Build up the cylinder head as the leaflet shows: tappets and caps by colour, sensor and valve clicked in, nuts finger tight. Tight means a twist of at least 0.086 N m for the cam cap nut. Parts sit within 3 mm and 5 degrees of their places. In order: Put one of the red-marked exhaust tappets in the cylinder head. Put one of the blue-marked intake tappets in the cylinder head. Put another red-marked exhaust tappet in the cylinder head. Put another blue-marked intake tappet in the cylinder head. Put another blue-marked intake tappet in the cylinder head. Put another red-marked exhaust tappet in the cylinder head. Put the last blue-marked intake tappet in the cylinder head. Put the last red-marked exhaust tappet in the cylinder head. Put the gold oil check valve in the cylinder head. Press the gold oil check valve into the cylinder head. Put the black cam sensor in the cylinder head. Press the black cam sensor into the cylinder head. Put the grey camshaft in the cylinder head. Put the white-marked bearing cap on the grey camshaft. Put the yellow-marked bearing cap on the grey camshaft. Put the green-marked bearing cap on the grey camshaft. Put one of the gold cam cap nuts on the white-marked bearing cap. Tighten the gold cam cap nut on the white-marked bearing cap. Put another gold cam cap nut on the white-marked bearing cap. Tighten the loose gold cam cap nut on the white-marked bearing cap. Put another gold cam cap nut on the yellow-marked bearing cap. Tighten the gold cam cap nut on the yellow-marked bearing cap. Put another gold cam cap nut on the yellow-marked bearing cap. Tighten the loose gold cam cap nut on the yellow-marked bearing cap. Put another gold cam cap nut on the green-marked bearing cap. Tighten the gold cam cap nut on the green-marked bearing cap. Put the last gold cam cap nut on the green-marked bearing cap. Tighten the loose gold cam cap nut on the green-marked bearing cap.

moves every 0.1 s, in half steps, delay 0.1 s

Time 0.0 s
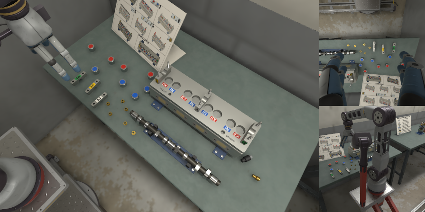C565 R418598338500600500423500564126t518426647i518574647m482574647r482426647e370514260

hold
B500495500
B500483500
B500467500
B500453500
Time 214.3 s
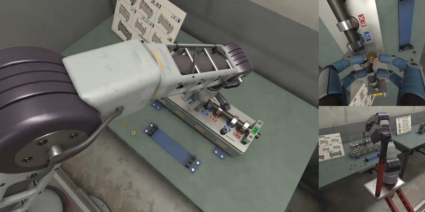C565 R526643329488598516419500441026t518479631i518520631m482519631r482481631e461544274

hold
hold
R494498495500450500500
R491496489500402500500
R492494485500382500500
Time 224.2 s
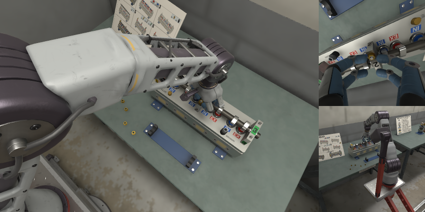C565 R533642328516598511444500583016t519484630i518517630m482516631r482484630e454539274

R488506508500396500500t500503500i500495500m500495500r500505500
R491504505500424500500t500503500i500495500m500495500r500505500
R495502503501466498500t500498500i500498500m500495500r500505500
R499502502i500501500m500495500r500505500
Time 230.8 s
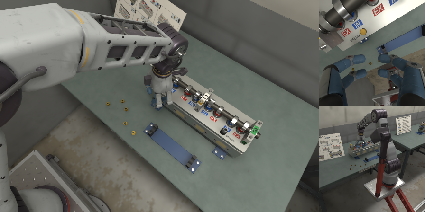C565 R487644331486599493545500411025t519480630i518521631m482520631r482480630e441533278

R410542505501408498500
R411550506501410498500
R413560508503412500500
R418570504503416500500
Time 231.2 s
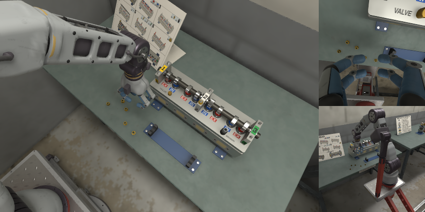C565 R468654332495599487591500459025t519480630i518521631m482520631r482480630e431530281

R432582503503430500500
R448590503502448501500
R467588501502468501500
R483574501500484500500
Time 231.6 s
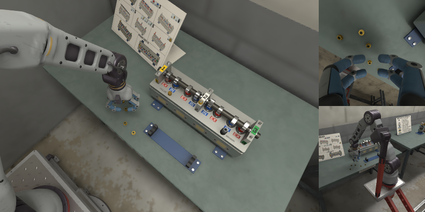C565 R455672333500599487600500505025t519480630i518521631m482520631r482480630e427534289

R494554500
R497536500
R500518500503500500500
hold
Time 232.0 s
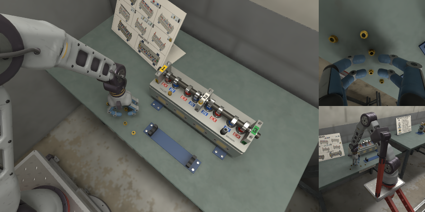C565 R453682333501599487600500509025t519480630i518521631m482520631r482480630e430540297

hold
hold
R497508500500524500500
R494516500500546500500
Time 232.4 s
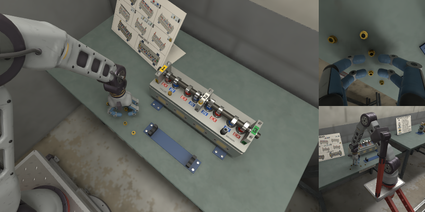C565 R453682333501599488600500508025t519480630i518521631m482520631r482480630e430540297

R494520500500536500500
R498518499t500502500i500498500m500498500r500502500
R498518499t500505500i500495500m500495500r500505500
R500514500t500505500i500495500m500495500
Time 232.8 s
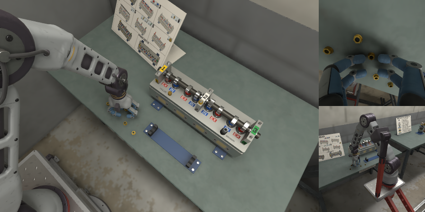C565 R453686333499599488599500487023t519481631i518520631m482519631r482481630e431542299

Rt500504500i500495500m500495500r500505500
Ri500495500m500495499r500505500
Rt500502501i500496501m500495500r500505500
Rt500502501i500496501m500495500r500505500
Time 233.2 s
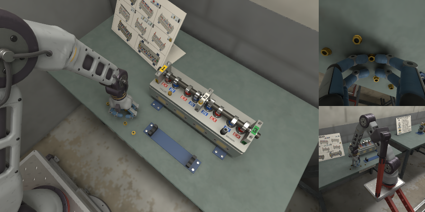C565 R453687333499599489599500487012t519486630i518514630m482513631r482487631e432543300

Rt500498500i500501500m500495500r500505500
Rt500498500m500495500r500505500
Ri500501500m500495500r500505500
Rt500502500i500498500m500499499r500501499
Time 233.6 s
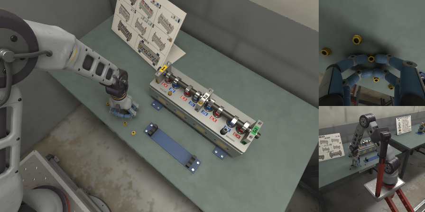C565 R453687333499599489599500487012t519485630i518513630m482507631r482493631e432543300

Rt500504499i500494498m500496497r500504497
Rt500506498i500491497m500493495r500507495
Rt500506498i500490496
Rm500493496
R500500500
R500488500
R500470500
R503442500499496502500
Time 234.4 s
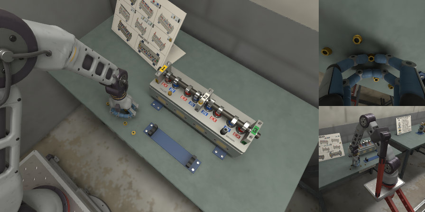C565 R453686333499599488599500487011t519486631i518513631m482506630r482494629e432542299

R506422500499492502500
R520404501500476500500
R534394503500458500500
R550400506500438500500
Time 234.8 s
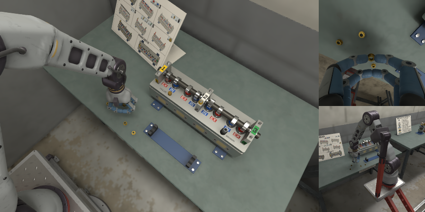C565 R454671333499599488600500495011t519486631i518513631m482506630r482494629e427534290

R561412505498422499500
R570430507498412499500
R576442506498408499500
R577454507498404499500
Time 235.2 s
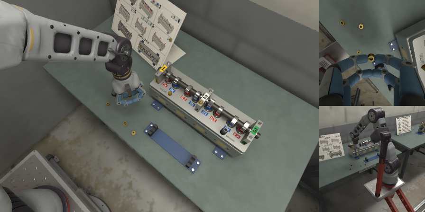C565 R467652334506599490588500547011t519486631i518513631m482506630r482494629e426528280

R579460506500402500500
R579468506500400500500
R579472506498400499500
R580476507498400499500
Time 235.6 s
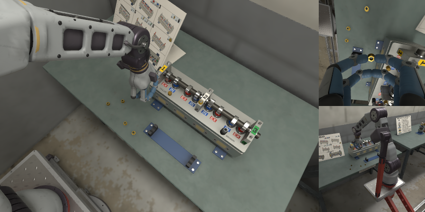C565 R483643336511599496537500593011t519486631i518513631m482506630r482494629e430528277

R580480507500400500500
R581482506500400500500
R581484506500400497500
R581488506500398497500
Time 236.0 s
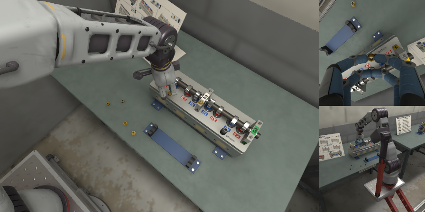C565 R500639338511599504465500594011t519486631i518513631m482506630r482494629e437530276

R580490507500398500500
R583494507500400500500
R581496506500400500500
R579498506501404498500
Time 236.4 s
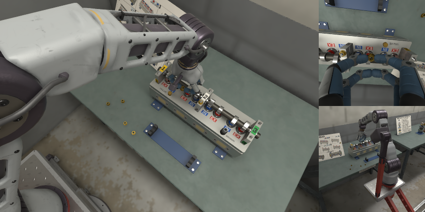C565 R517636340505599510411500546011t519486631i518513631m482506630r482494629e448537278

R573502506501410498500
R560506506501422498500
R549510504500438500500
R534512503500458500500
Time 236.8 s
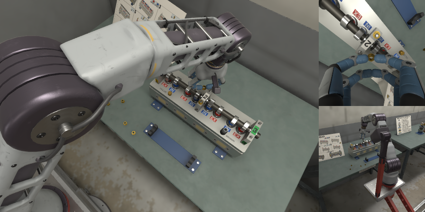C565 R532636341498599512401500483011t519486631i518513631m482506630r482494629e461548281

R519516503500476500500
R507510501501490498500
R503504500
R500500500
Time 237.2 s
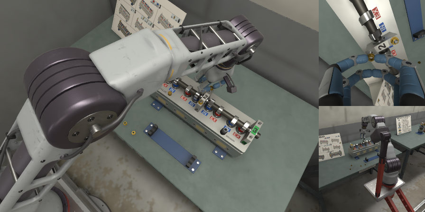C565 R537639342495599511407500463011t519486631i518513631m482506630r482494629e465553282

hold
hold
R500504500
R500508500
R499510502
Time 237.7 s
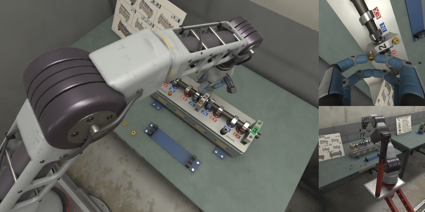C565 R537639341496599512407500463011t519486631i518513631m482506630r482494629e465553282

R499508502
R500506500
R500506500
R500508500
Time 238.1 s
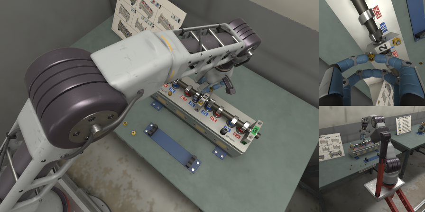C565 R537641342496599512407500463011t519486631i518513631m482506630r482494629e466554283

R500508500
R500506500
R500504500t500507496
R500504500
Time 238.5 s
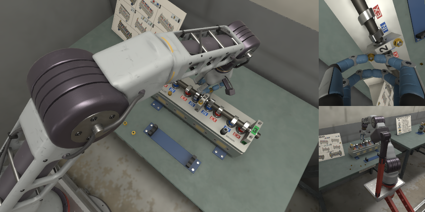C565 R537642342496599512407500463011t519486631i518512631m482506630r482494629e466554283

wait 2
R507504501500546500500t500513492i500483489m500486490r500514490
R514504502500594500500t500520485i500473479m500476480r500524480
R518504500500614500500t500524481i500468472m500471473r500529473
R518502494500616500500t499524481r500528474
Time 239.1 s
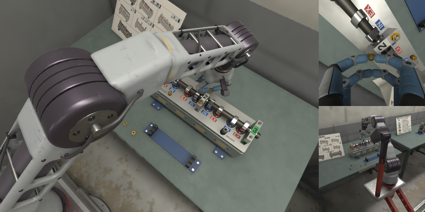C565 R539642342500599512400500494011t519486631i518513631m482505629r482495629e465553283

R516502490500618500500t498525481i500467471m500471474r500529474
R514502486500618500500
R510504485502618501500i500466470
R507504482502618501500
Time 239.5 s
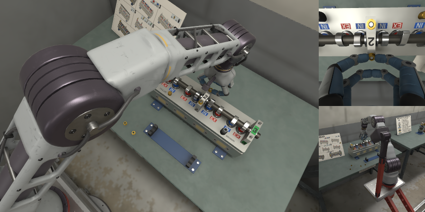C565 R543642341509599508429501571010t520488631i518514632m482505629r482495629e464553283

R503506481500618500500
R500506482500616500500i501465468
R494506482500616500500
R491506482500618500500
